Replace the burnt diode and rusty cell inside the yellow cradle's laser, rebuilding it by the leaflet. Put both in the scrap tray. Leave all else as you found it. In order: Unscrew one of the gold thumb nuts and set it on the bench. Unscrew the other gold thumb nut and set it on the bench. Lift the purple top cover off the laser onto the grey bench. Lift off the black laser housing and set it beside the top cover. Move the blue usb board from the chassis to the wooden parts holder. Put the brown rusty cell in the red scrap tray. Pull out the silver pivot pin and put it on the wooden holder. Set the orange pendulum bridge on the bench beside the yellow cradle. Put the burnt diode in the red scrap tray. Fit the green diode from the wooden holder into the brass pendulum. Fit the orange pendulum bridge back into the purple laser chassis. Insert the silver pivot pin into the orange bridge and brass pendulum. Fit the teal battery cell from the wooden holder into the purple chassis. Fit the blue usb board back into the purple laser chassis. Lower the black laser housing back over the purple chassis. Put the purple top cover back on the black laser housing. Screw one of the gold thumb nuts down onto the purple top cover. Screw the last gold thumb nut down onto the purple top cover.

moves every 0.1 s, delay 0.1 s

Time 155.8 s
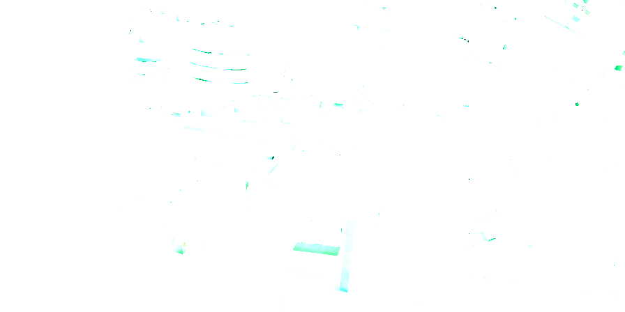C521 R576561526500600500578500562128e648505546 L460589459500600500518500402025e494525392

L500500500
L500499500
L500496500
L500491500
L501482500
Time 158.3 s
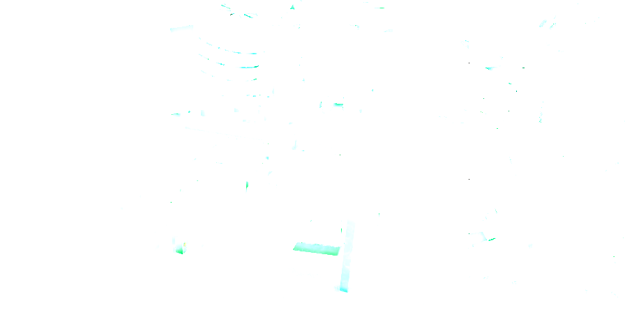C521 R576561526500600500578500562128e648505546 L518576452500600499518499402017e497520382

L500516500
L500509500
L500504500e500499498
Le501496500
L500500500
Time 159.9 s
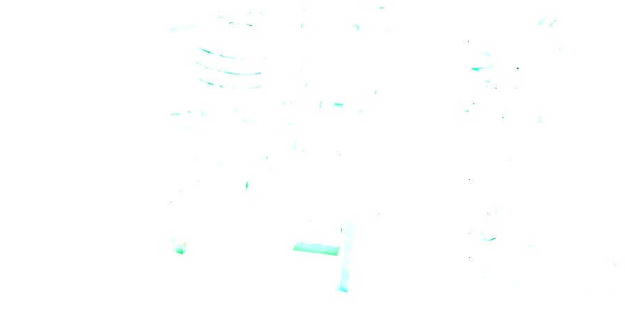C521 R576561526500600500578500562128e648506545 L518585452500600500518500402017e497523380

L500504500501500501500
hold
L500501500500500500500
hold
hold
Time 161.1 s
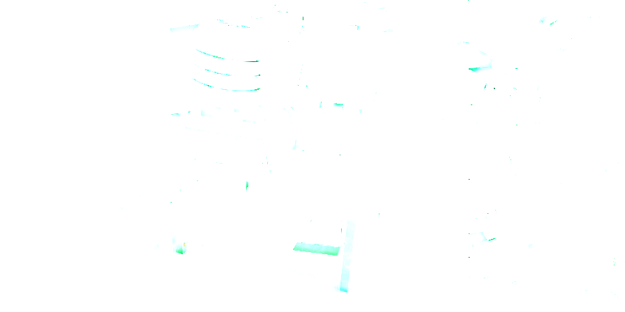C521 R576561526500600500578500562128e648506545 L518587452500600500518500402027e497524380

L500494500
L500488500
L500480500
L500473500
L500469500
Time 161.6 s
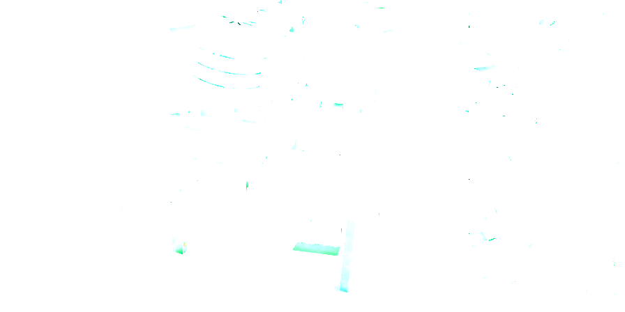C521 R576561526500600500578500562128e648506545 L518581452500600500518500402025e497522380

L498468502500501500492
L494470504500502500500
L487478508500505500500
L477490514500509500500e499493511
L468500520499512500500
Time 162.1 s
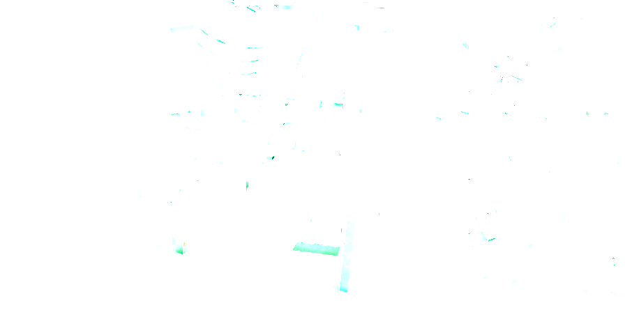C521 R576561526500600500578500562128e648506545 L515565454500600501514501401017e497518383

L460508525500515500500
L456512527500516500500
L454513527500517501500
L454513528501517501500e498501526
L455514529501517501500e499501529
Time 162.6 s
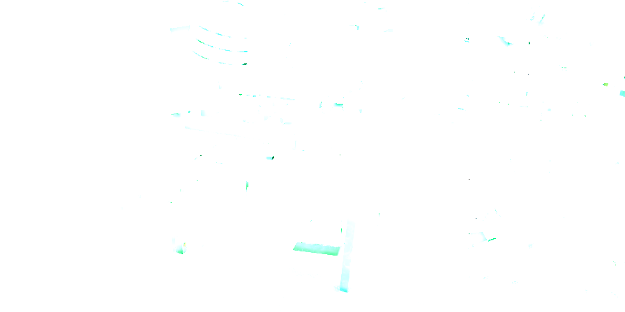C521 R576561526500600500578500562128e648505546 L493569467501600499486499401017e495518394

L457513527501516501500e500502530
L462513523501514501500
L470513518501511502500
L481512512501507502500
L490511506500504501500
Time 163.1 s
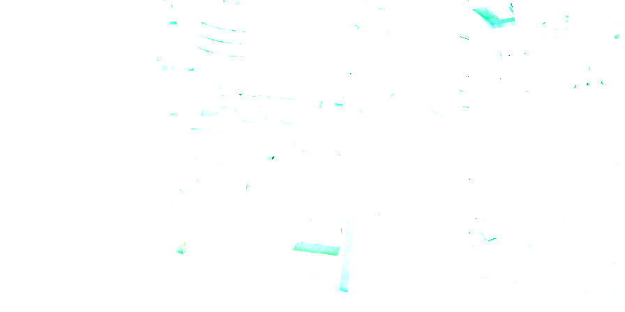C521 R576561526500600500578500562128e648505546 L472576480501600500459500409017e495519410

L495510502
L499508501
L500505500
L500503500
hold
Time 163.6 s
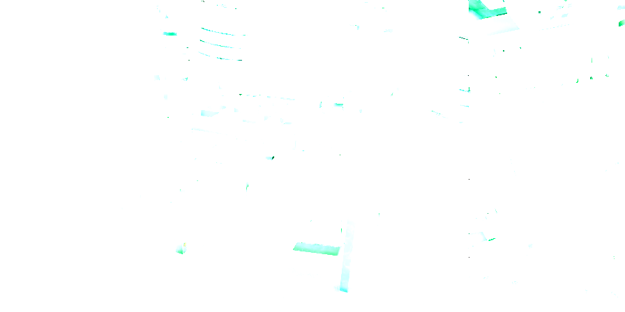C521 R576561526500600500578500562128e648505546 L469580482500600500456500410017e495521412

hold
hold
L500501500
L500504499
L500507499501500500500
L500508500
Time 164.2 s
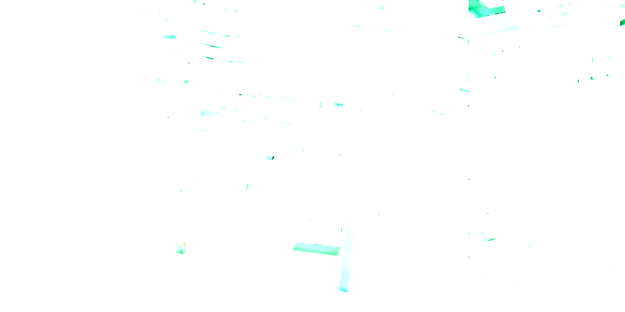C521 R576561526500600500578500562128e648505546 L469582482500600500456500410017e495522412

L500507500
L500504500
hold
L500500500500500501483
hold
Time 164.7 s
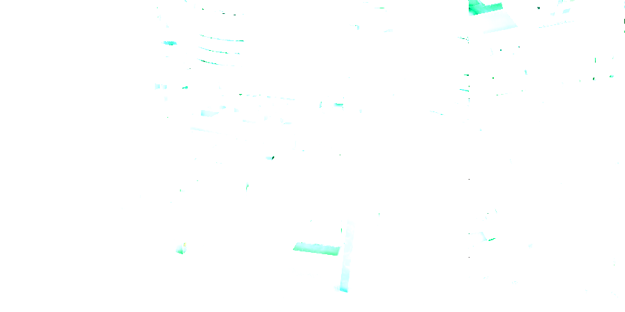C521 R576561526500600500578500562128e648505546 L469584482500600501456501410017e495523411

hold
hold
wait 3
L500497500
L500491500
L500483500
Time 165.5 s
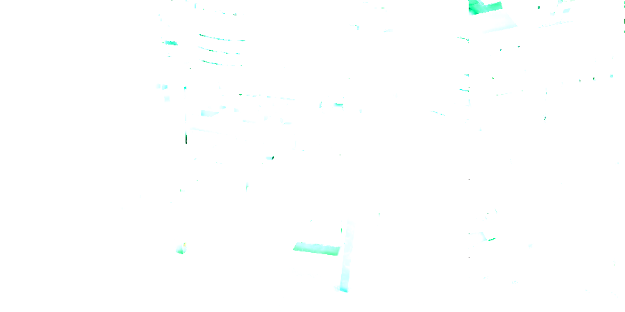C521 R576561526500600500578500562128e648505546 L469584482499600501456500410005e495523411

L501476499
L507472496e502485497
L515472492
L526476486499499499500
L535479481
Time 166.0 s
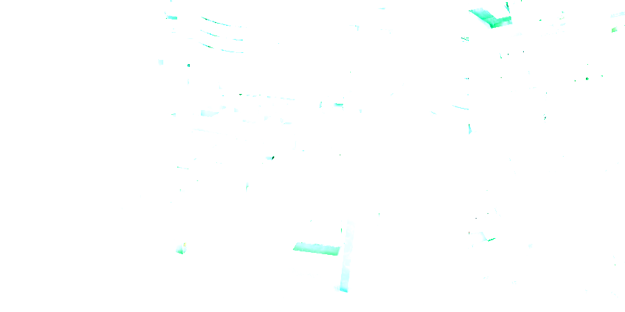C521 R576561526500600500578500562128e648506546 L473571480499600501456500410005e496517409

L541482478
L545484476
L547485475e502494475
L546484475499499499500
L544487476
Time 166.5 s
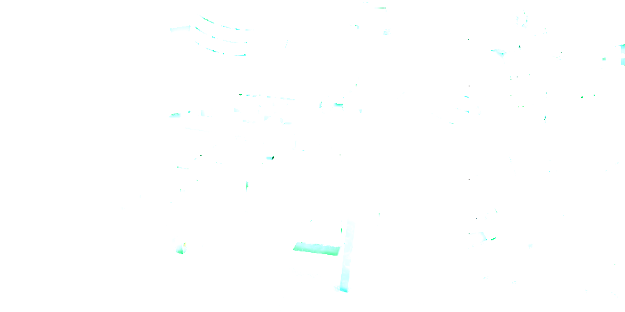C521 R576561526500600500578500563128e648506546 L495561468499600501457500410005e496515395

L541491478
L532501483
L522512488
L512523494
L504530498
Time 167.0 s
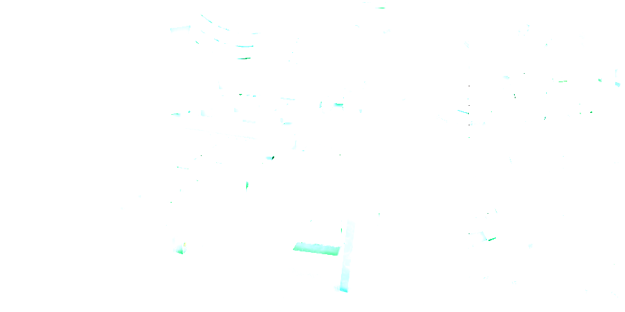C521 R576561526500600500578500562128e648506546 L514560457499600500458499409005e496515388

L501532500
L500528500e499508494
L500521500e500504495
L500515500
L500509501
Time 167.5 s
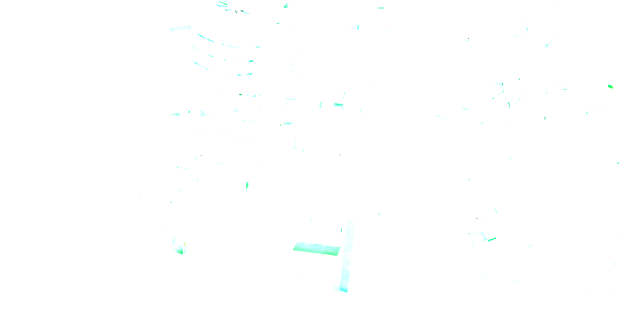C521 R576561526500600500578500562128e648505546 L515575457500600499458499409005e496520386

L500504500
hold
hold
hold
L500500500501499500500
L499501500
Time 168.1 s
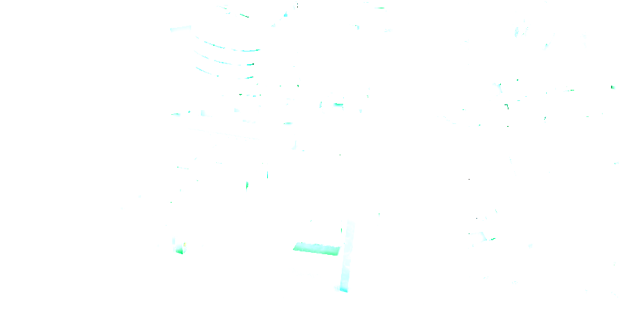C521 R576561526500600500578500562128e648506546 L515577457500600500458500409005e496521385

L499503500
L500505500
L501505500
L500505500
L500506499
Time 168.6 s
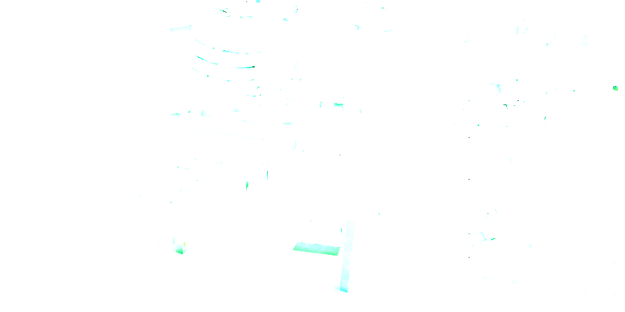C521 R576561526500600500578500562128e648506546 L515579457500600500459500409005e496521384

L500506499
L500505500
hold
hold
L500500500
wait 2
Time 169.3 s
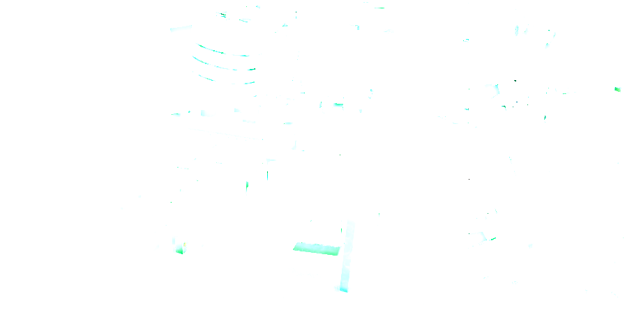C521 R576561526500600500578500562128e648506546 L515581456500600500459500409005e496522384

hold
hold
L500500500500500500512
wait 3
L500499500
L500495500
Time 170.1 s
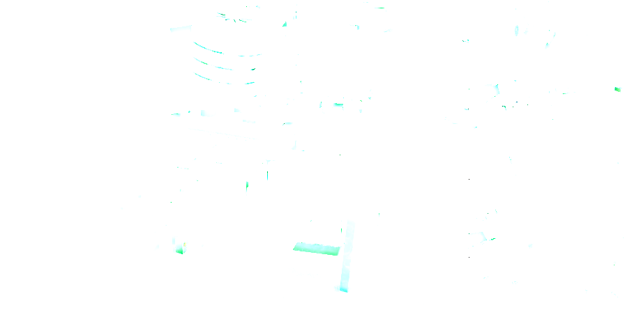C521 R576561526500600500578500562128e648506546 L515581456500600500459500409017e496522384

L500488500
L500479500
L501474502500499500540
L503473505500499500540
L508480512500500500540
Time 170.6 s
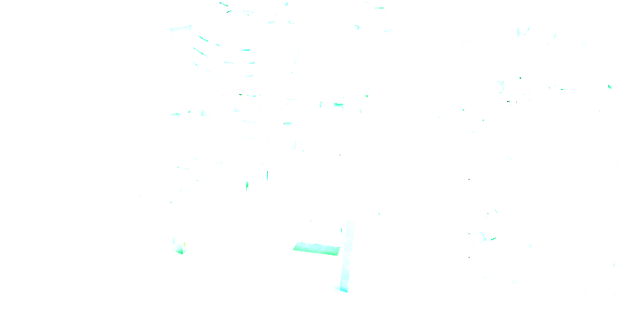C521 R576561526500600500578500562128e648505546 L516571457500600501459501409017e496520385

L514491522500500500540
L520503532499500500540e499489537
L525513540499500500540e500492545
L525518540500500500540e502497545
L523520536501500499540e504501540
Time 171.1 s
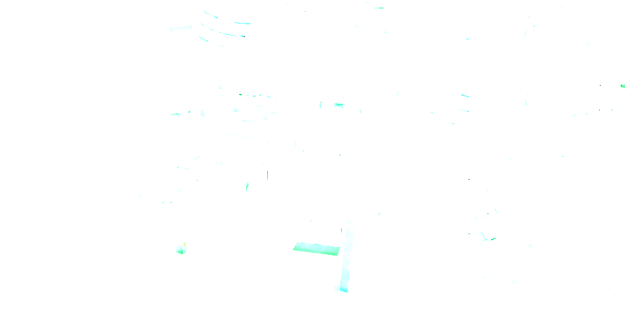C521 R576561526500600500578500562128e648505546 L526571473500600499459499409017e496514403

L518519528501500500540
L511517518501500500540
L505513509501500500540
L501508503501500500540
L500504500500500500540
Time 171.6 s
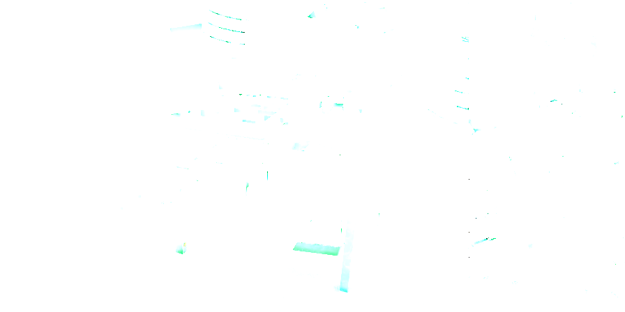C521 R576561526500600500578500563128e648505546 L533580484500600500459500409091e498516418

L500502500500500500530
hold
hold
hold
L500503499
L500507499500501499500
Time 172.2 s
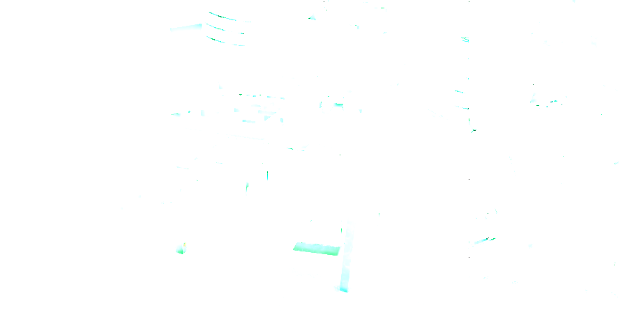C521 R576561526500600500578500562128e648505546 L533581484500600500459500409128e497517418

L500512500
L499515500
L500512500
L500507500
L500503500
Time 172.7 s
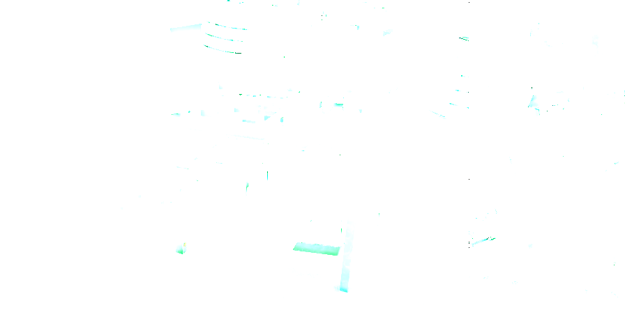C521 R576561526500600500578500562128e648505546 L533587484501600500459500409128e497520418

hold
hold
L500500500500500500475
hold
hold
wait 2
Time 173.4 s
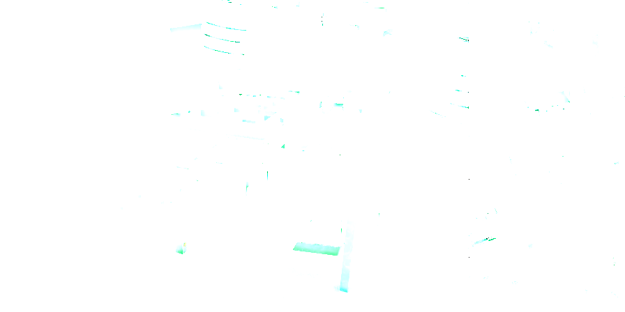C521 R576561526500600500578500562128e648505546 L533587484500600500459500409111e497520418

hold
L500498500
L500494500
L500487500
L500479500e502488499
L498472497e502485495
L496467492e501486490
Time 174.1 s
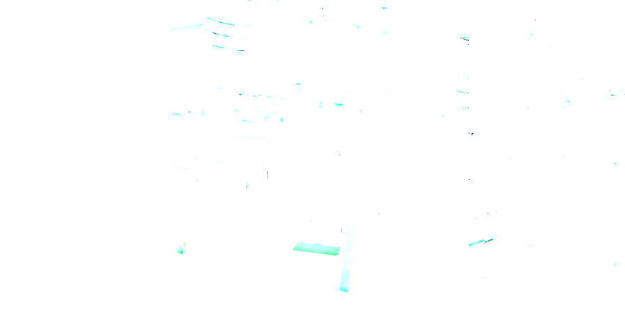C521 R576561526500600500578500562128e648505546 L533582484501600500459500409111e497517417

L491465485e499488482
L486465478e499488476
L482467471
L479471465
L477476460
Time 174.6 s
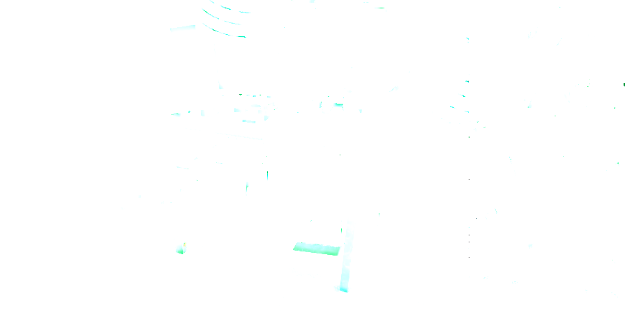C521 R576561526500600500578500563128e648506546 L527563474500600500459501409111e497511406

L476480458
L476484460
L478489463
L482499470
L488510480
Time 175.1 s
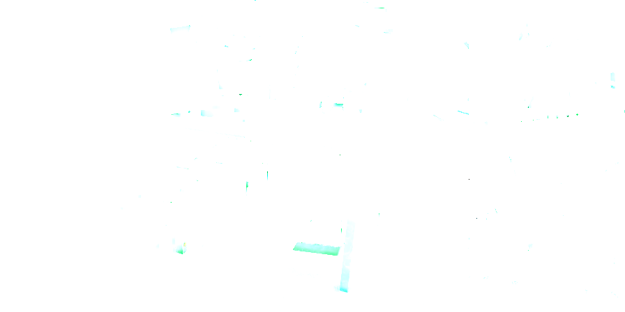C521 R576561526500600500578500562128e648506546 L514553452501600501459501409111e497515384

L493519489e503508484
L497524496
L499522499
L501518500
L501511500
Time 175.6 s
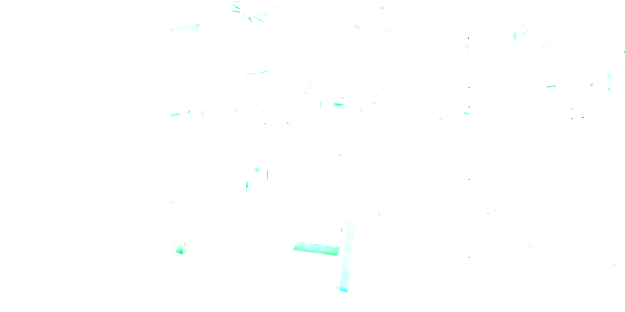C521 R576561526500600500578500562128e648506546 L510563446500600500459500409111e498520376

L500506500
hold
hold
hold
L500503500
L499507500
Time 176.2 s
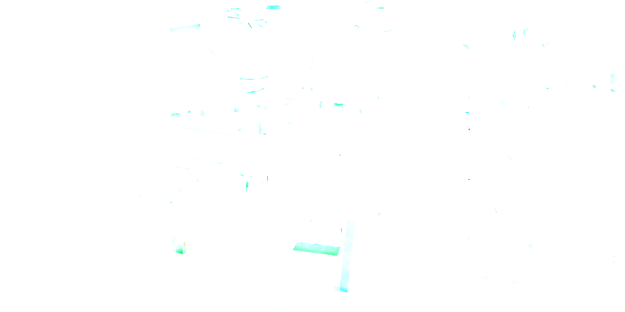C521 R576561526500600500578500562128e648506546 L510566446500600500459500409111e498521375

L499515500500500499500
L498521500500500497500
L498522500501499496500
L498520500501499496500
L499513500
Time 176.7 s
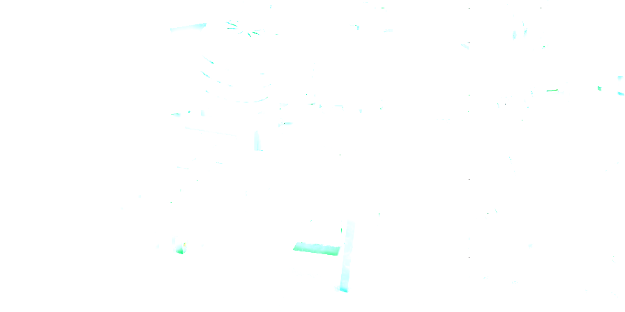C521 R576561526500600500578500563128e648506546 L509575446504600500459502409111e499524373

L500506500
L500502500
hold
hold
hold
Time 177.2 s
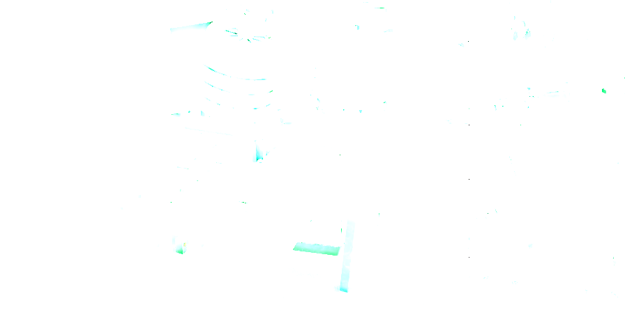C521 R576561526500600500578500562128e648506546 L509579446506600501459503409111e499526372

L501501500
L501503500499500499500
L500504500
L501503501
L503501501
hold
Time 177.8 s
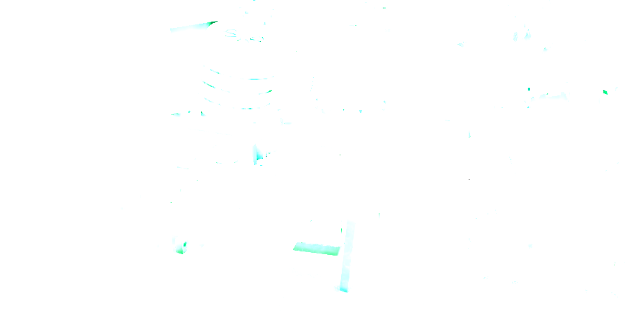C521 R576561526500600500578500562128e648506546 L509580446507600500459503409111e499526373

L501501500
L500503500
L501504500
L501504500500500502500
L502503500500501505500
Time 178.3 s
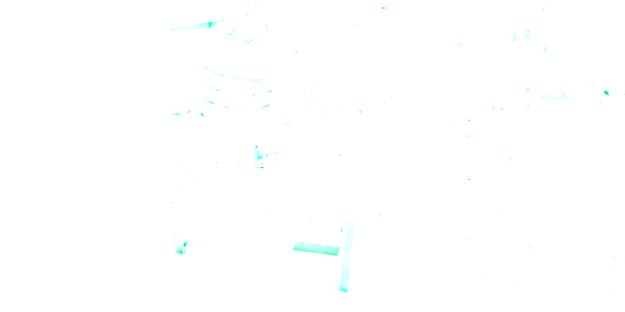C521 R576561526500600500578500562128e648506546 L510582446506600500459502409111e499526373

L502504500500501505500
L501504500
L500503500500500501500
hold
L500501500
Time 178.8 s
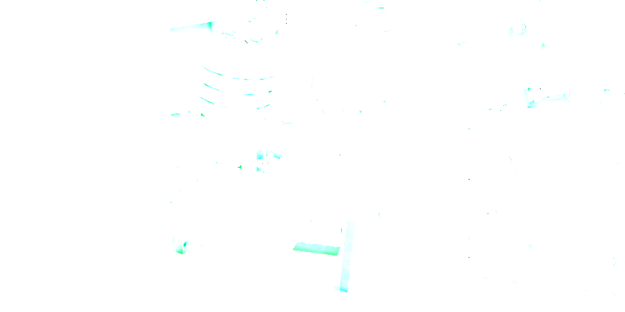C521 R576561526500600500578500562128e648506546 L511583446500600500458500409111e499526373

hold
L500501500500500500517
hold
hold
hold
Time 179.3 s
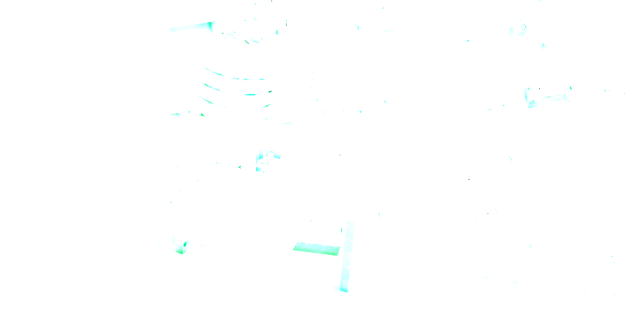C521 R576561526500600500578500562128e648506546 L511584446500600500458500409128e499526373

hold
L500497500
L500493500
L500485500
L500476500e500490503
L500470501
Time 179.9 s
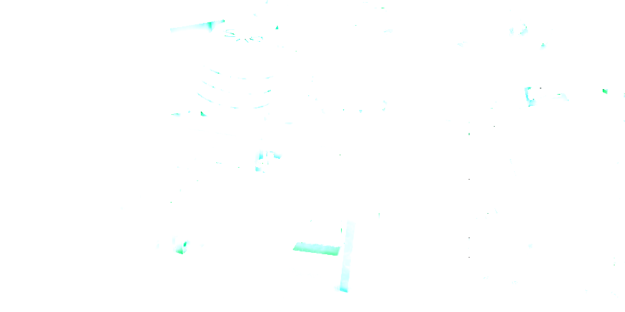C521 R576561526500600500578500562128e648506546 L511580446500600500458500409128e499526373

L500468503
L501474512
L501484523
L502496536
L502507547
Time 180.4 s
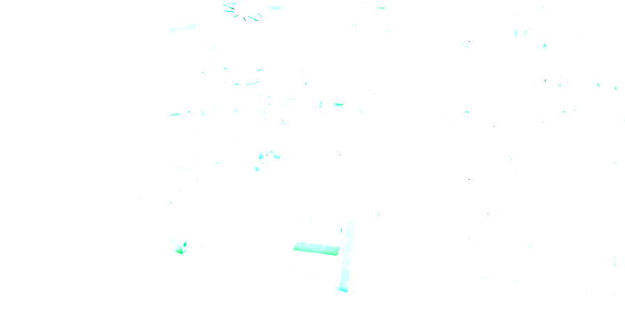C521 R576561526500600500578500562128e648506546 L511566452500600500458500409128e497519381

L502514553e496493548
L503518554e499496549
L503524550e501502545
L502531544e502508538
L501537535e502513529
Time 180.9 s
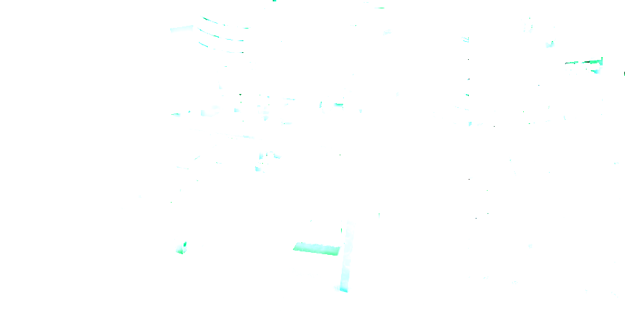C521 R576561526500600500578500562128e648505546 L513574479501600499458499409128e496517408

L500541526e502515522
L500538517501500501500
L500530510
L500519504
L500509501
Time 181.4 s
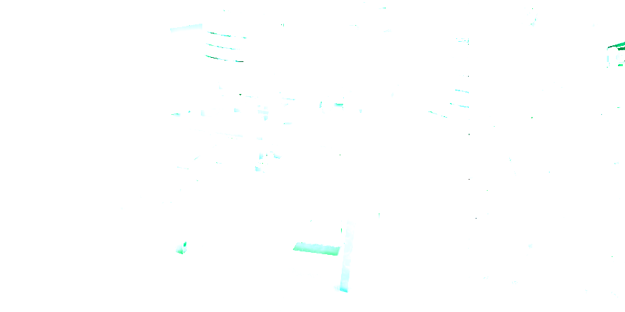C521 R576561526500600500578500562128e648506546 L513593492500600499458499409128e497524420

L500503500
hold
hold
L500503500
L499507500
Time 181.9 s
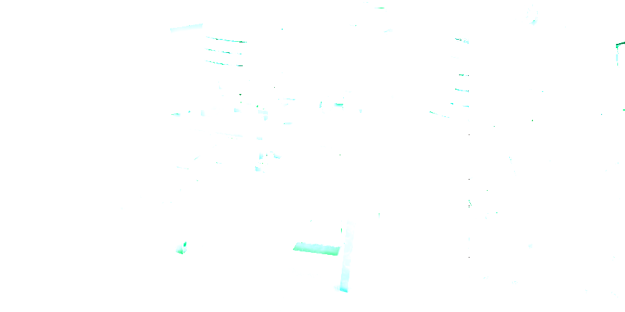C521 R576561526500600500578500562128e648506546 L513596493500600500458500409128e497525420

L499511500
L500514500
L500512500
L500506500501500500475
L500502500
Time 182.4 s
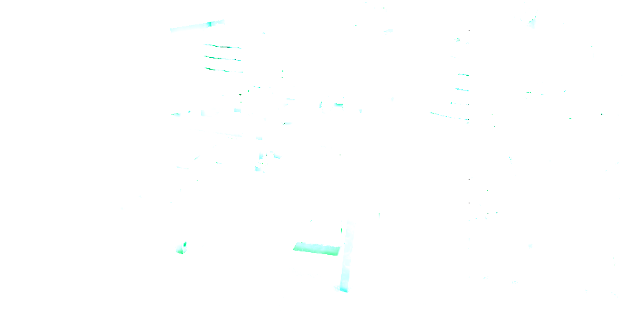C521 R576561526500600500578500562128e648506546 L513602493500600500458500409128e496528420

L500501500
hold
hold
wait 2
L500496500
L500491500
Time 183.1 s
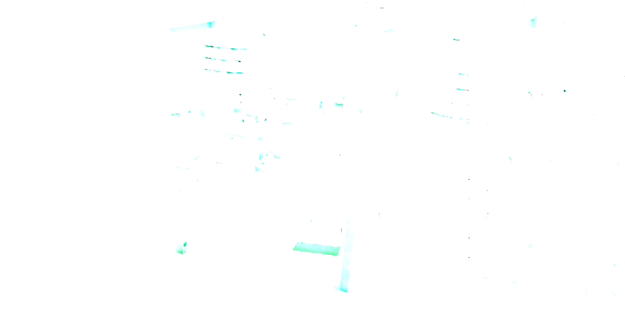C521 R576561526500600500578500562128e648506546 L513602493500600501459501409111e496528419

L500482499
L500474498e501485499
L500467494
L500464487
L499463477
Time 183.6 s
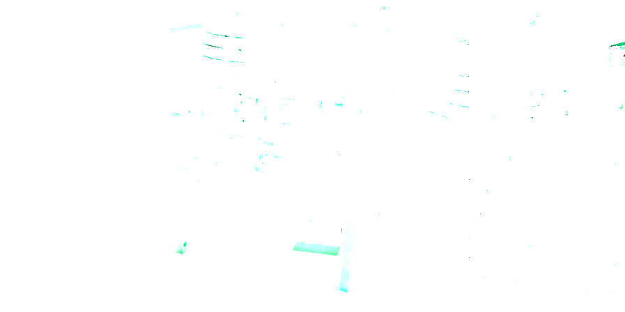C521 R576561526500600500578500562128e648506546 L513591491500600501458501409111e496523418

L498464467
L498470459
L498477453
L498485448e501499453
L498490446e504503451
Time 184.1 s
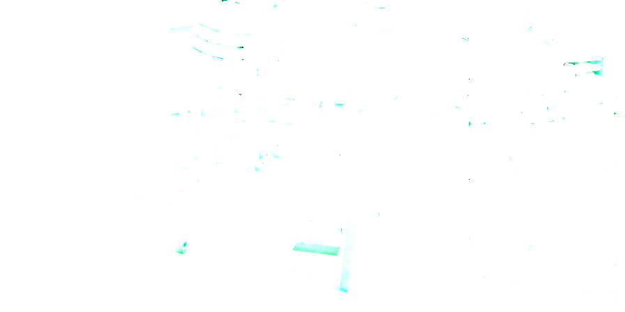C521 R576561526500600500578500562128e648506546 L512573472500600501459501409111e495518399

L498494450e507505455
L498497458498500499500
L498501471
L499505482
L500508492
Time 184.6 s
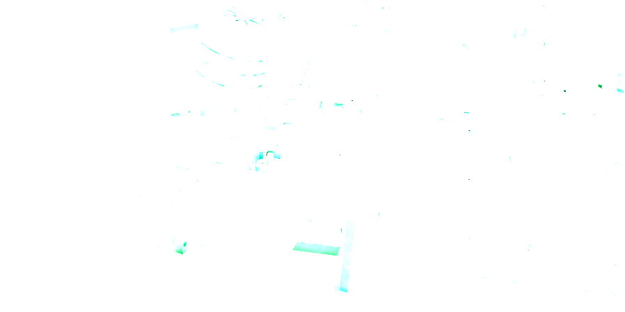C521 R576561526500600500578500562128e648506546 L511570448500600501459501409111e498521376

L500508498
L500506500
L500504500
hold
hold
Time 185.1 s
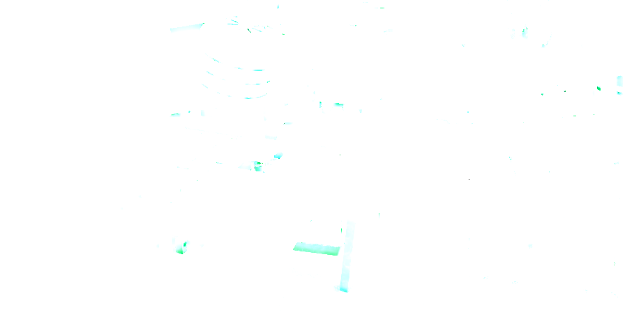C521 R576561526500600500578500562128e648506546 L511574446500600500458500409111e499523374

hold
L499500500500499501500
L499501500
L500503501
L500504501
L500505500
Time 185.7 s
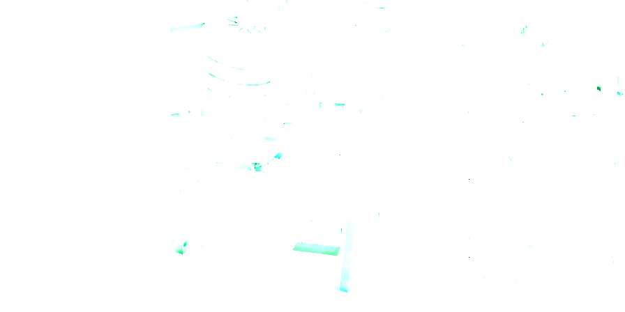C521 R576561526500600500578500562128e648506545 L510574446499600500459500409111e498523374

L500506499
L500506500
L500505500
L500505500
L500506500
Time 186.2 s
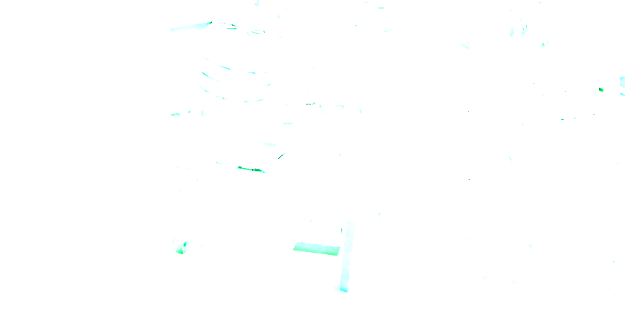C521 R576561526500600500578500563128e648506545 L510577446499600500459500409111e499524374

L500500500
hold
L500500500500500500500
L500500500
hold
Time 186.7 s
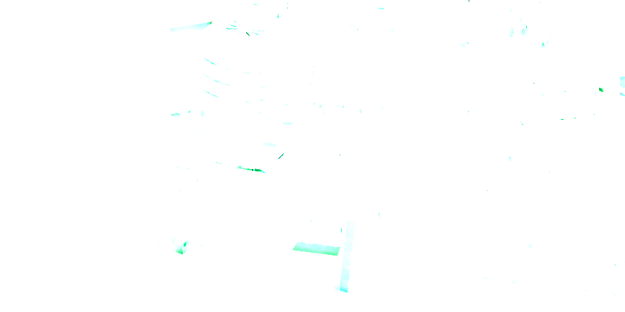C521 R576561526500600500578500562128e648506546 L510577446500600500459500409111e499524374

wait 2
L499501499
hold
L500501501
L501501502
L501501499
